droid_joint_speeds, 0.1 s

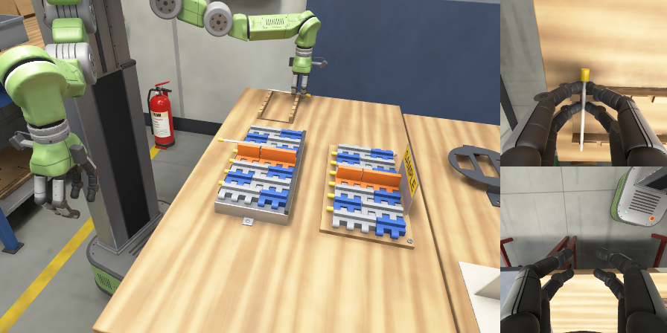R joints 47 -24 74 62 121 146 -30, 343 -474 972, 0 0 -100, -25 97 0, 31, tips 19 -24 147, 18 24 147, -18 23 147, -18 -24 146. L joints 34 -6 65 35 142 114 -147, 454 451 882, 0 0 -100, 25 -97 0, 1, tips 18 9 147, 18 -8 147, -18 -9 146, -18 9 147. Torso joints 791. Base. Camera 877 -775 1434, -37 73 -58, 88 47 3

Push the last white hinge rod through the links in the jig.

[0.00, 0.00, 0.00, 0.00, 0.00, 0.00, 0.00, 0.76, 0.000, 0.000, 0.000, 0.000, 0.000, 0.000, 0.000, 0.000, 0.000, 0.000, 0.000, 0.000, -0.03, -0.11, 0.37, 0.02, -0.25, 0.43, -0.12, 1.00, 0.000, 0.000, 0.000, 0.000, 0.000, 0.000, 0.000, 0.000, 0.000, 0.000, 0.000, 0.000, -0.001, 0.000, 0.000, 0.00]
